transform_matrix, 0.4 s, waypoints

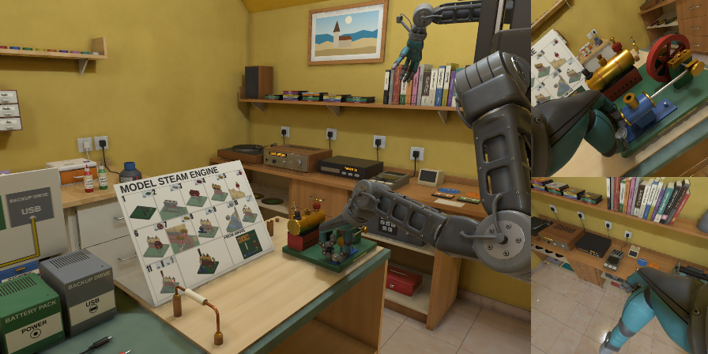R 492 -417 559, 36 33 -87, 4 -94 -34, 96, tips 15 -12 123, 21 106 124, 4 106 125, -13 107 122. L 354 259 50, 0 1 -100, -100 6 0, 16, tips 13 -28 124, 24 -60 125, 6 -58 125, -10 -43 56. Base. Camera -122 1103 503, 64 -73 -24, -75 -66 1
right matrix: 0.933 0.039 0.358 0.492 -0.089 -0.939 0.333 -0.417 0.349 -0.342 -0.872 0.559; gripper: 0.096; thumb: 0.015 -0.012 0.123; index: 0.021 0.106 0.124; middle: 0.004 0.106 0.125; ring: -0.013 0.107 0.122
left matrix: -0.056 -0.998 0.000 0.354 -0.998 0.056 0.011 0.259 -0.011 0.001 -1.000 0.050; gripper: 0.016; thumb: 0.013 -0.028 0.124; index: 0.024 -0.060 0.125; middle: 0.006 -0.058 0.125; ring: -0.010 -0.043 0.056
base: 0.000 0.000 0.000

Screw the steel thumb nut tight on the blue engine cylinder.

right matrix: 0.933 0.039 0.359 0.492 -0.089 -0.939 0.333 -0.417 0.349 -0.343 -0.872 0.560
left matrix: -0.150 -0.989 0.008 0.354 -0.989 0.150 0.006 0.259 -0.008 -0.007 -1.000 0.050; gripper: 0.001; thumb: 0.013 -0.047 0.118; index: 0.022 -0.050 0.122; middle: 0.006 -0.051 0.122; ring: -0.010 -0.042 0.056
